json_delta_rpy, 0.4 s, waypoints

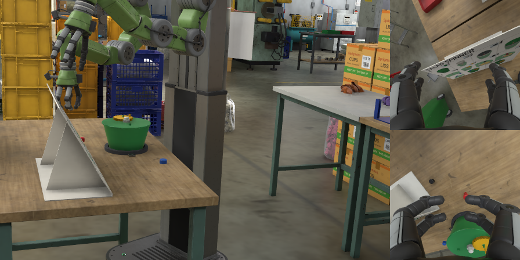R 446 -75 145, 2 7 -100, -77 -63 -6, 34, tips 19 -25 131, 18 25 130, -18 25 131, -18 -25 131. L 631 247 371, 34 3 -94, -72 -63 -28, 126, tips 18 74 147, 18 -74 147, -18 -74 147, -18 74 147. Base. Camera 1468 1708 572, -66 -71 -23, -74 67 5

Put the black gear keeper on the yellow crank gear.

{"right": {"position": {"x": 48.8, "y": 16.1, "z": -51.4}, "rotation": {"roll": 4.5, "pitch": 3.8, "yaw": -24.8}, "index": {"index_x": 0.0, "index_y": 0.2, "index_z": 0.1}, "middle": {"middle_x": 0.0, "middle_y": -0.1, "middle_z": 0.1}, "ring": {"ring_x": 0.0, "ring_y": -0.2, "ring_z": 0.1}}, "left": {"position": {"x": 0.2, "y": 0.2, "z": -0.3}}, "base": {"forward": 0.1, "left": 0.0, "turn_left": 0.0}}
